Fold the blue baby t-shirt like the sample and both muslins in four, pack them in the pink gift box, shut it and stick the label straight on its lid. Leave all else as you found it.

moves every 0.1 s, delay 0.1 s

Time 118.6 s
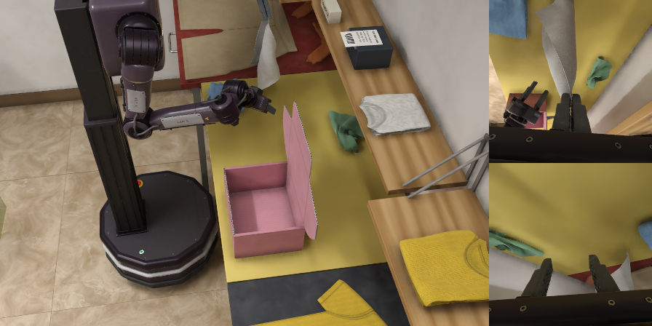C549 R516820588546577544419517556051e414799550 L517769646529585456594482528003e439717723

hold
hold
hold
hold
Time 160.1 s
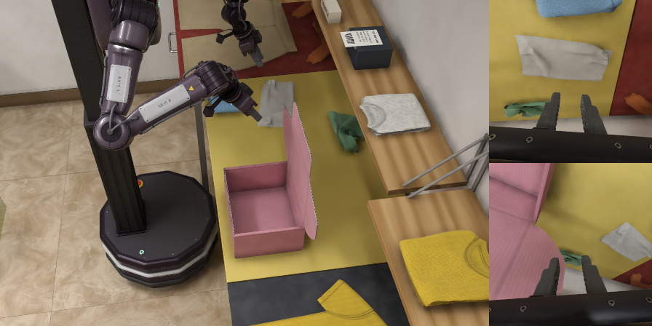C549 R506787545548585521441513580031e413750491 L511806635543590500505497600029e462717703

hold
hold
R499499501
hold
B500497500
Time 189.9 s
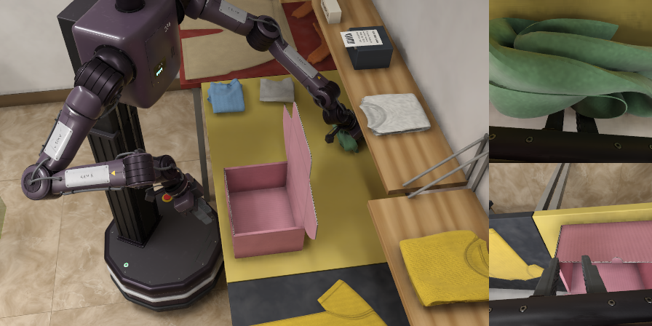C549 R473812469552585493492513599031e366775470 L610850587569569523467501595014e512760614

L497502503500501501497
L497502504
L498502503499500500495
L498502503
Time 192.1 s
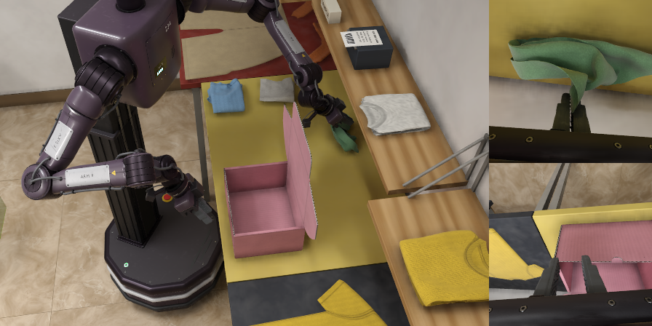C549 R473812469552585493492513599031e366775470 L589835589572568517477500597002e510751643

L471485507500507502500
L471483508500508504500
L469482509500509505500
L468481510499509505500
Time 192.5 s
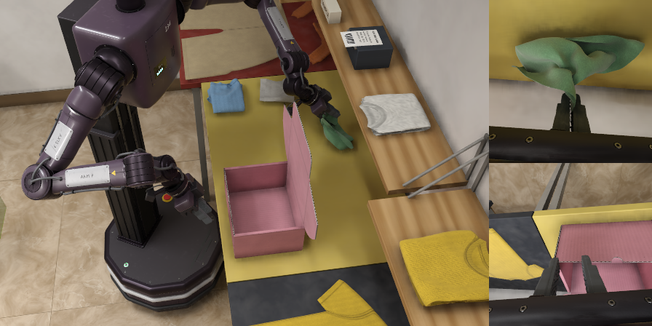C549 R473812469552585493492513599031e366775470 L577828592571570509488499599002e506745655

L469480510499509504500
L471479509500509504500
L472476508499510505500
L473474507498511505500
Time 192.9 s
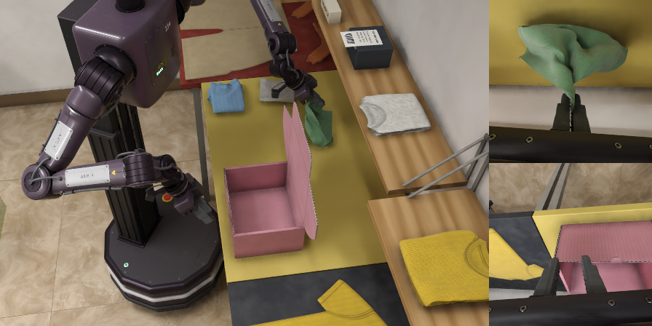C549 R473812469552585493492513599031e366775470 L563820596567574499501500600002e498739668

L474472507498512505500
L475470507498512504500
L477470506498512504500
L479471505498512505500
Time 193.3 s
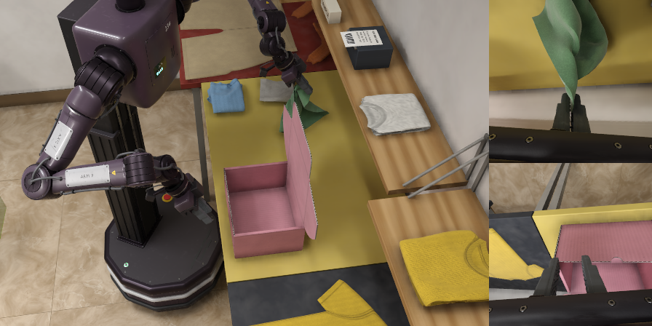C549 R473812469552585493492513599031e366775470 L552808599561578486519503598002e486731679

L483472504499512504500
L485475503501512502500
L486476503502512502500
L487476503501512502500
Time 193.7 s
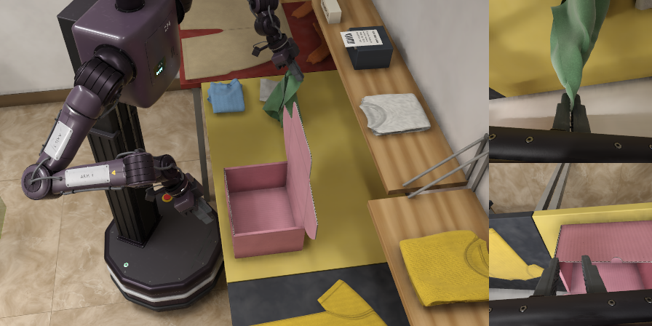C549 R473812469552585493492513599031e367775470 L544796601553581475536505593002e475726685

L489477502501512502500
L491480501501511502500
L494488500501507501500
hold
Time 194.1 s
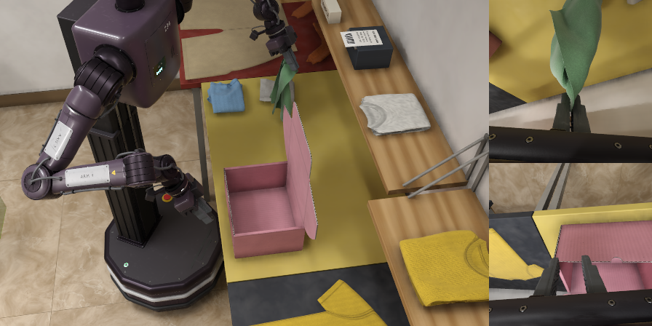C549 R473812469552585493492513599031e367775470 L539786602546583468552505586002e469723687

L500499500
hold
hold
hold
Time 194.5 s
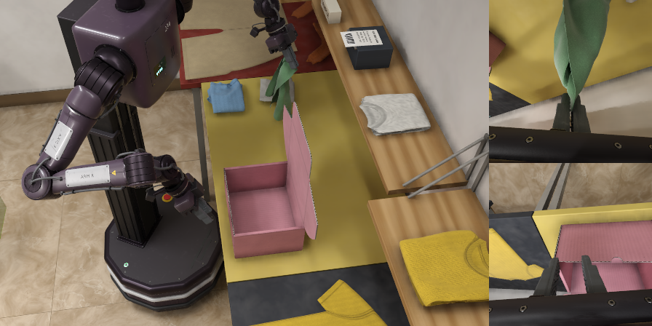C549 R473812469552585493492513599031e367775470 L539785602545583467553505584002e469723687

hold
hold
hold
hold
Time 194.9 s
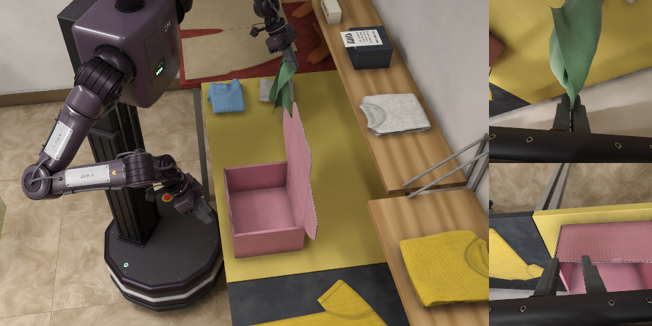C549 R473812469552585493492513599031e367775470 L539785602545583467553505585002e469723687

hold
hold
hold
hold
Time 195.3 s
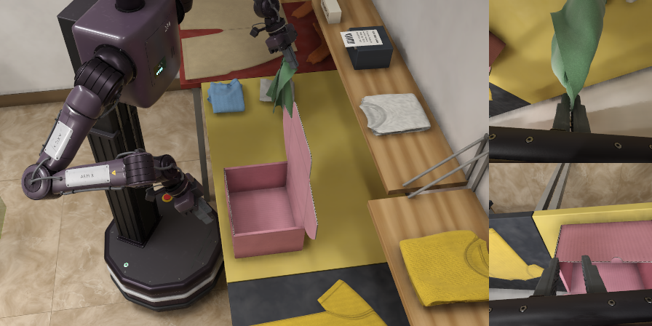C549 R473812469552585493492513599031e367775470 L539785602545583467553505585002e469723687

hold
hold
hold
hold
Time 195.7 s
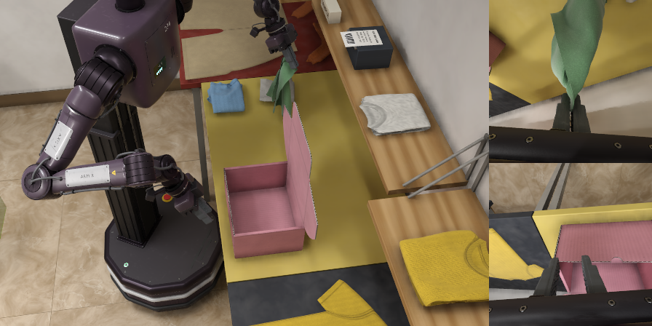C549 R473812469552585493492513599031e367775470 L539785602545583467553505585002e469723687

hold
hold
hold
hold
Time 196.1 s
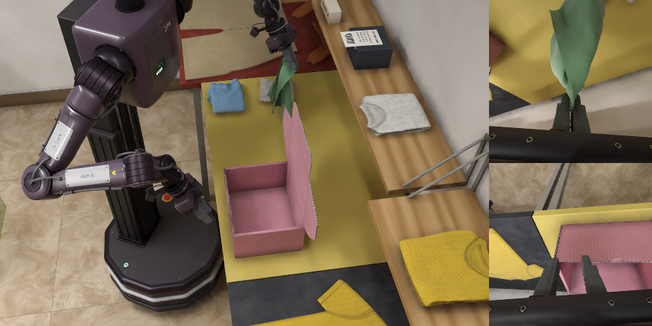C549 R473812469552585493492513599031e367775470 L539785602545583467553505585002e469723687

hold
hold
hold
hold
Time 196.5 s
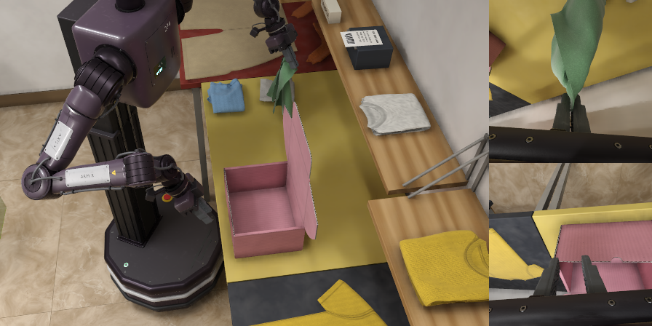C549 R473812469552585493492513599031e367775470 L539785602545583467553505585002e469723687

hold
hold
hold
hold
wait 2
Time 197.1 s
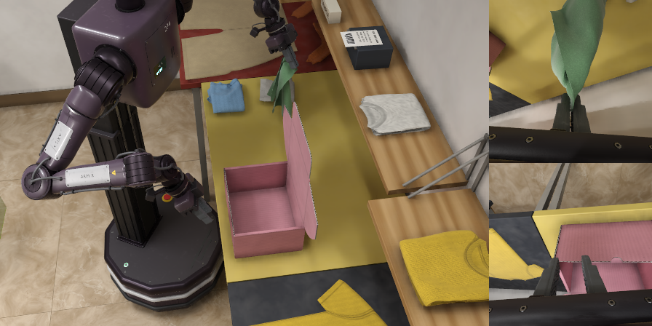C549 R473812469552585493492513599031e367775470 L539785602545583467553505585002e469723687

hold
hold
R499496500e501497499 L499496500e502500500
R499490500e501490499 L499489500e502493500
R499482500e501483499 L499481500e502484499
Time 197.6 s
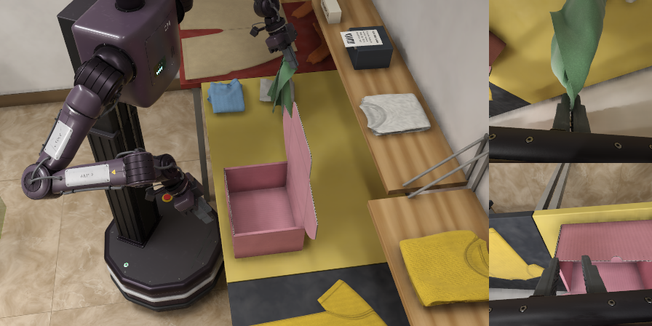C549 R473811469552585493492513599031e367775470 L539784602545583467553505585002e469723687

R499476500e502478497 L498477500e502479499
R499473500e503477495 L498474500e502478499
R499475500e503478496 L498475500e502479499
R499479500e501479499 L499479500e501480500
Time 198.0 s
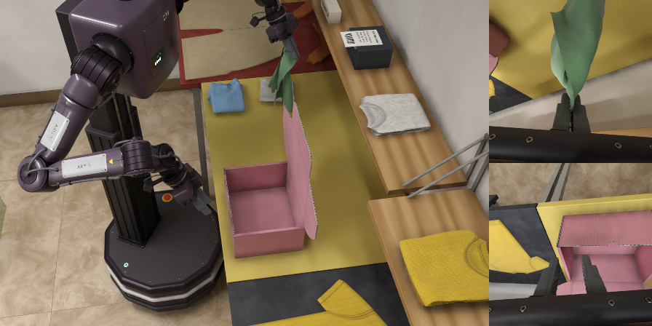C549 R473800469552585493492513599031e367766469 L539774602545583467553505585002e469715687

R499479500e500479500 L499479500e501479500
R498479500e500479500 L499477500e501478500
R498479500e501480500 L498479500e501479499
R499482500e500481501 L498482500e501480500
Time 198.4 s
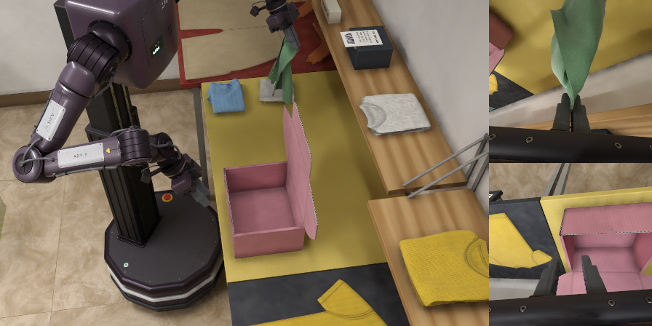C549 R473791469552585493492513599031e367757469 L539764602545583467553505585002e469706687

R499488500e498484505 L499487500e501482500
hold
R499499501
hold
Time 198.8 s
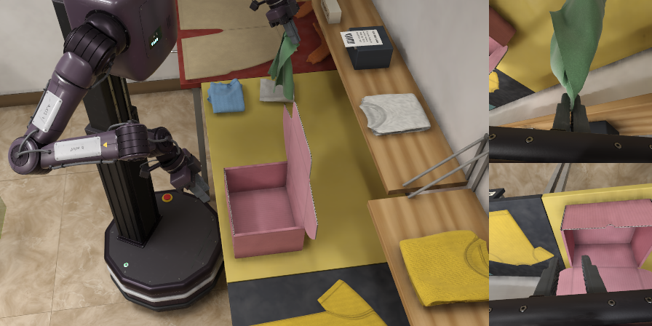C549 R473787469552585493492513599031e366750470 L539761602545583467553505585002e469699687

hold
hold
hold
hold
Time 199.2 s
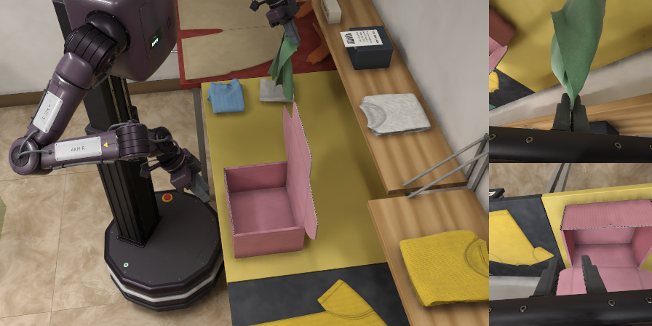C549 R473787469552585493492513599031e367751470 L539760602545583467553505585002e469699687

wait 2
L500499499 B500500501
L501499497500501500500 B499500503
L502499495 B498500505
L502499494500502500500 B498499506
L503499493500502500500 B497499508
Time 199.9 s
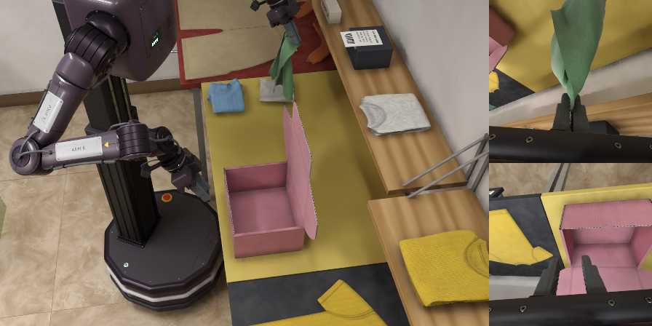C549 R474787470552585493491513599031e367751470 L539760601545583467553505585002e469699687

L504499490500502500500 B496499510
L505499488500502500500 B496499511
L506499488500503500500 B496499512
L507499487500503500500 B495499514
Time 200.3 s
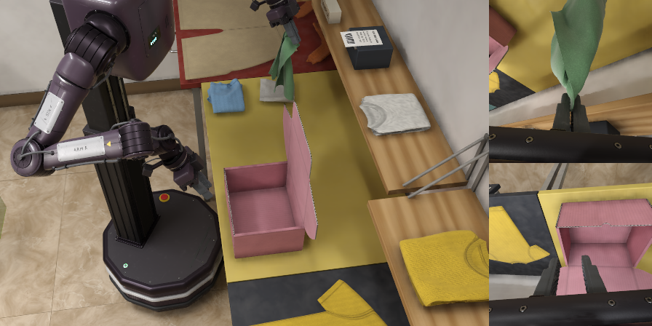C549 R475787472552585495488513598031e368751469 L539760601544583467554505584002e470700687

L507499485500503500500 B494499516
L508499483500503500500 B494499517
L508499482500504499500 B494499518
L509499481500504499500 B493499519
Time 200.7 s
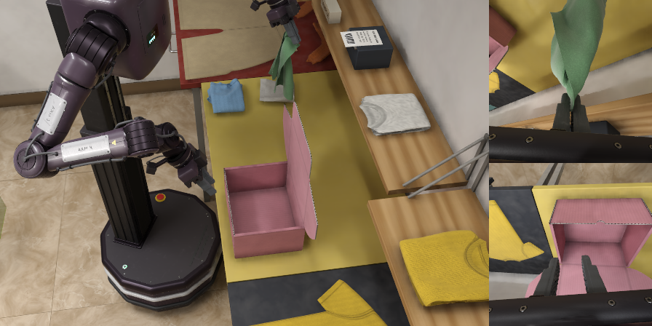C549 R477787475552585497483513598031e371751468 L539760601544583467553505584002e470701687

L510499480500504500500 B493498520
L510499479500504500500 B493498521
L511499478500505500500 B492498522
L512499478500505500500 B492499523
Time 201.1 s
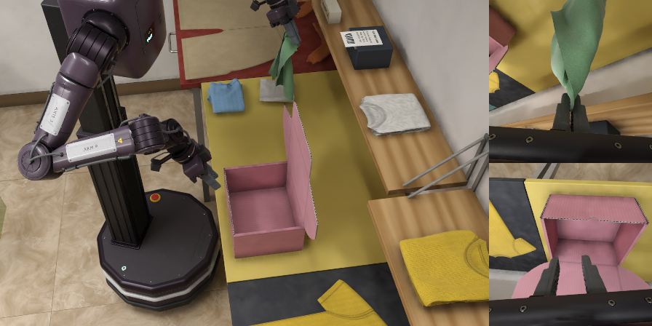C549 R480787480552585500477513596031e374751466 L539760601544583467553505584002e469703686

L511499478500505500500 B492499523
L512499477500505499500e522499485 B492498523
L513499477500505499500 B491498524
L512498476500504500500 B491498524
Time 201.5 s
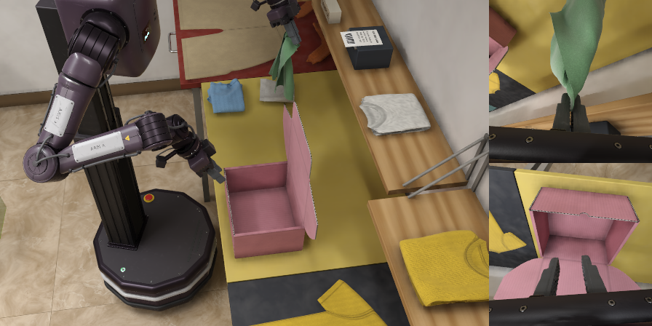C549 R482787486552585504471513595031e377750464 L539761601544583467554505584002e467703685

L511499476500504500500 B492498524
L512499476500505499500 B492498524
L513499477499505500500 B491498524
L512499478499505500500 B491498524
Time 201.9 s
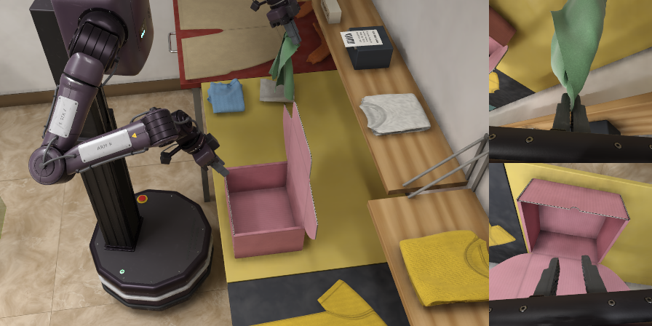C549 R484787492552585508464513592031e381750463 L540760601545583467554504584002e464704682

L510499478500505499500 B492498523
L510499478500504500500 B492499523
L511499478500504500500 B492499522
L511499479500504500500 B493498521
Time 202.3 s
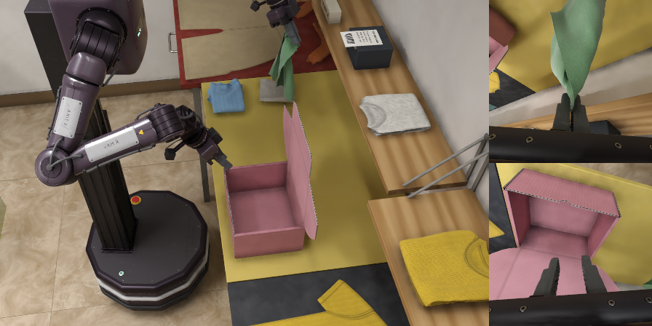C549 R486787498551585512457513589031e385750462 L539760601544583467554505584002e460705680

R499499500 L510499481500504500500 B493498520
L510499481500504499500 B493499519
L508499482500504499500e514496484 B494499518
L507499485500504500500 B494498517
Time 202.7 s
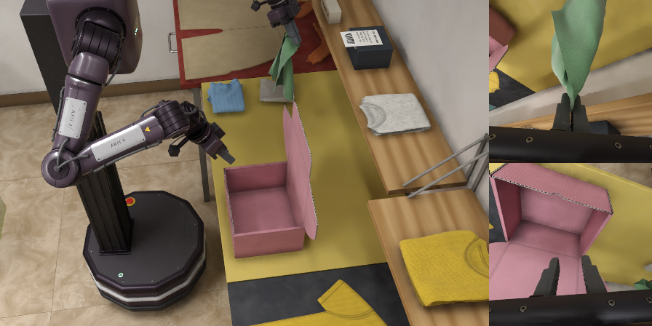C549 R487787503550585515452513587031e389750461 L540760601544583467554505584002e456705677

L507499486500503500500 B494499516
L506499486500503500500 B495499514
L506498488 B496499513
L506499490500502500500 B496499511
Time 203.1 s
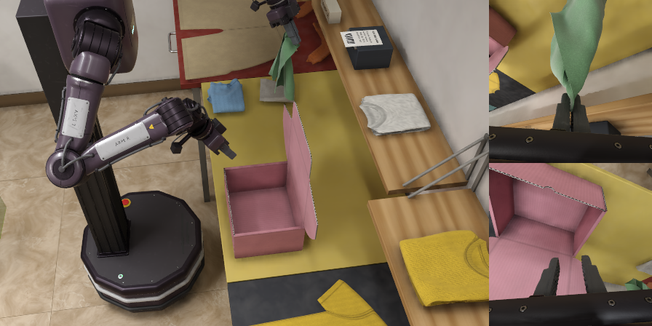C549 R488787508550585517448513584031e392750461 L539760601544583467554505584002e454704674

L504500491500502499500 B497499510
L502499493500502499500 B497499508
L502499495 B498500506
L501499496500501500500 B498500504
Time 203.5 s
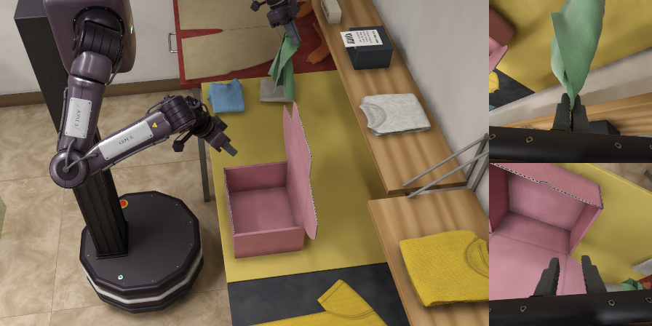C549 R488787510549585519445513582031e393750460 L539760601545583467554504584002e452704672

L500499498 B499500503
hold
hold
hold
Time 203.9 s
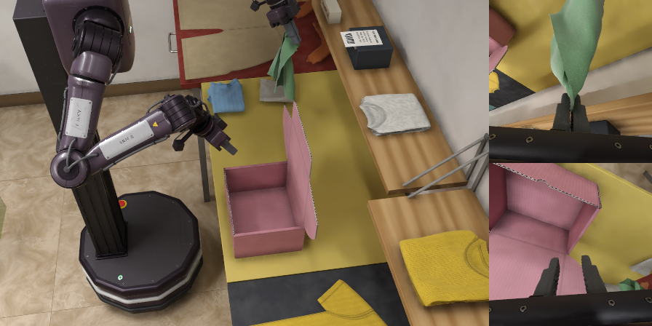C549 R488787511549585519444513582031e394750460 L539760601545583467554504584002e451704671

hold
hold
hold
hold
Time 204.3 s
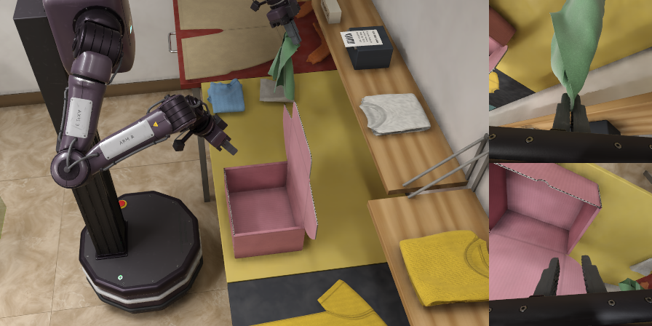C549 R488787511549585519444513582031e394750460 L539760601545583467554504584002e451704671

hold
hold
hold
hold
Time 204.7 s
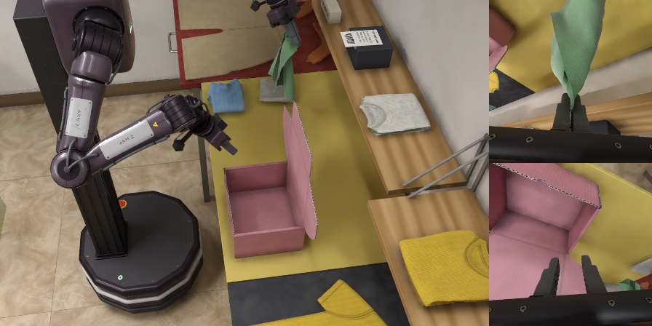C549 R488787511549585519444513582031e394750460 L539760601545583467554504584002e451704671

hold
R501502515503497499500e506495494
R504505530506495498500e508497495
R506507534507494497500e507506503
R507507534507494497503e505512510
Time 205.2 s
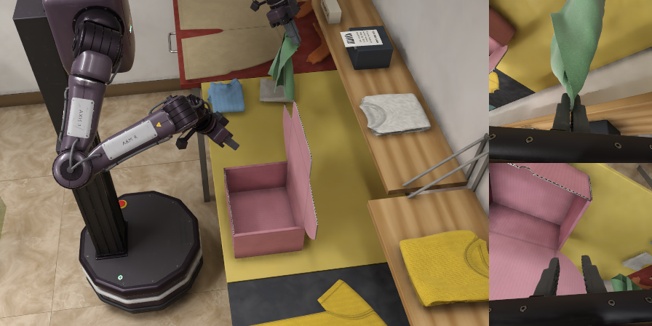C549 R490789519549583527440510580031e395749459 L539760601545583467554504584002e451704671

R507508535507494497500e505514513
R506508534507493497500e505514514
R506508533507493497500e505515515
R507509532507494496504e505514515
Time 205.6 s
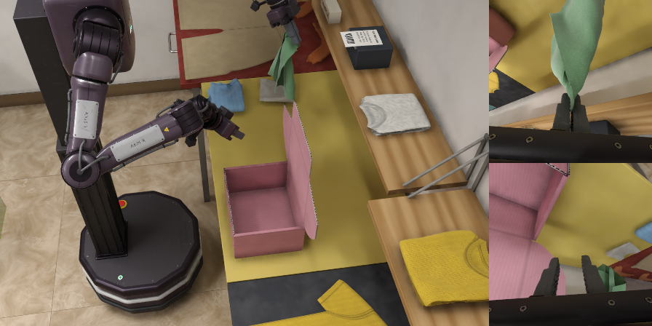C549 R493793534549578540433504574033e397754464 L539760601545583467554504584002e451704671

R508510532507494497500
R508510531507494497500
R508510530506495497500
R508511530504495497500
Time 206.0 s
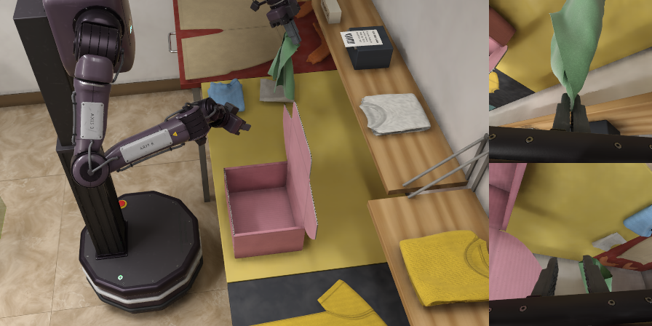C549 R497797548548571552427500568035e399760470 L539760601545583467554504584002e451704671

R508512530504495497503
R509512529504496497500
R509513528504496497500
R509514528504495496500
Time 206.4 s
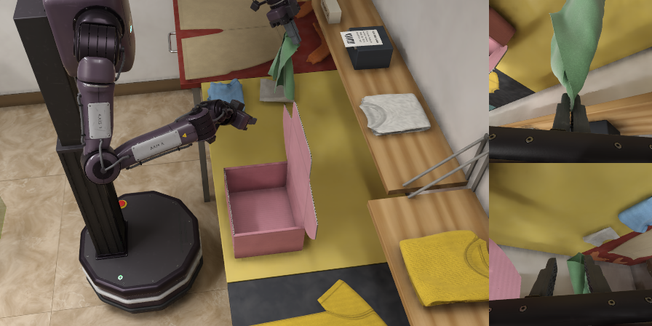C549 R502803561547566559422499563038e404765477 L539760601545583467554504584002e451704671

R509515527503496497500
R509515527503496497500
R510515526504496497503
R510514524504496497500
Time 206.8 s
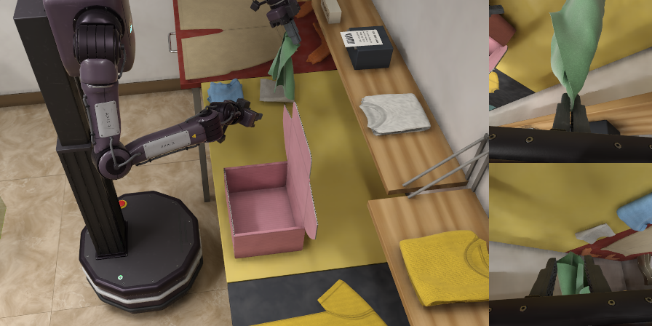C549 R506810573546560566418500557038e409769485 L539760601545583467554504584002e451704671

R506508515502497498500
hold
hold
hold
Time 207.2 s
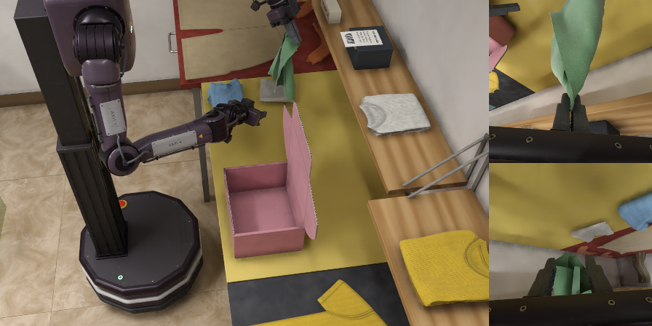C549 R509813578545557569416500554041e413771489 L540760601545583467554505584002e451704671

hold
hold
R499500500
hold
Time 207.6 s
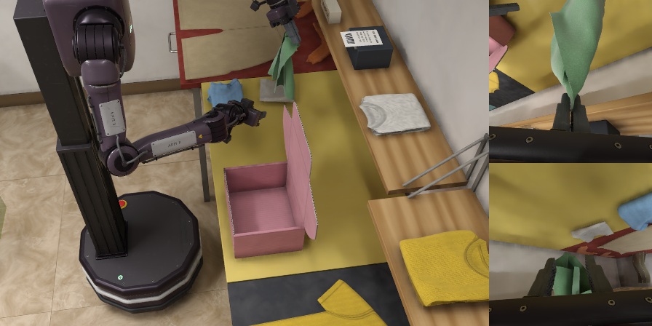C549 R509813578545557569416500554041e413771489 L539760601545583467554504584002e451704671

hold
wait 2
R499499499
R499499498
hold
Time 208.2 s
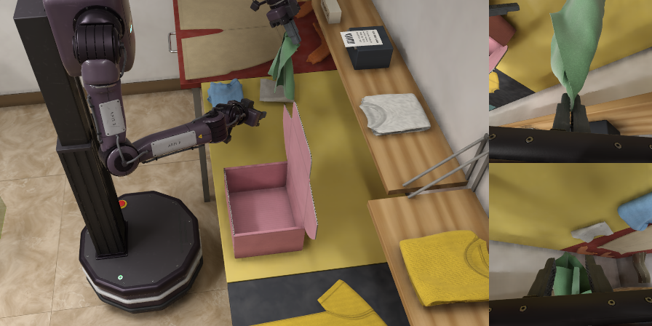C549 R509813578545557569416500554041e413771489 L539760601545583467554504584002e451704671

hold
hold
R503499506503498499500
R507498512505496497497
R510498514506495497500
